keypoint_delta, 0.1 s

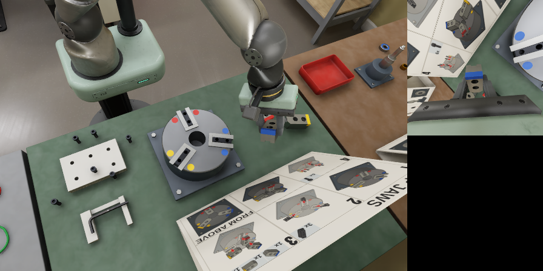R 205 498 270, 35 91 -23, -86 40 31, 32. Base. Camera 618, 8 89 44, 100 -9 0

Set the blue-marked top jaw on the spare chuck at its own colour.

R477482498471516517521487482 B500500500
